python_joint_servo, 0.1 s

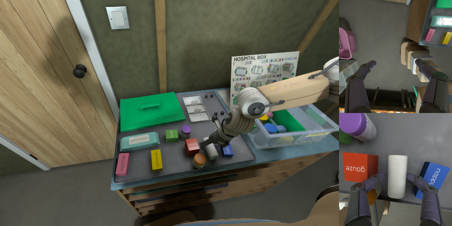R joints 93 52 -124 118 -49 -22 -115, 354 -302 35, 22 9 -97, -9 -99 -12, 49, tips 0 -33 146, 0 32 146. L joints 154 32 -139 95 -82 49 -136, 368 349 384, 0 0 -100, 0 -100 0, 91, tips 0 54 146, 0 -53 147. Torso joints 530. Base. Head -18 46. Camera 96 -25 601, 66 -21 -72, -31 -95 0
right.servo_j([1.616, 0.902, -2.160, 2.059, -0.848, -0.389, -2.016])
right.gripper.move(0.049)
right.move_thumb(0.000, -0.033, 0.146)
right.move_index(0.000, 0.032, 0.146)
left.servo_j([2.692, 0.553, -2.422, 1.660, -1.426, 0.855, -2.378])
left.gripper.move(0.091)
left.move_thumb(0.000, 0.054, 0.146)
left.move_index(0.000, -0.053, 0.147)
torso.move(0.530)
base.move(0.000, 0.000, 0.000)
head.move(-0.314, 0.801)

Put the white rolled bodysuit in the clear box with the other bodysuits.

right.servo_j([1.615, 0.909, -2.161, 2.058, -0.845, -0.390, -2.023])
right.gripper.move(0.040)
right.move_thumb(0.000, -0.029, 0.146)
right.move_index(0.000, 0.028, 0.146)
left.gripper.move(0.092)
left.move_thumb(0.000, 0.055, 0.146)
left.move_index(0.000, -0.054, 0.147)
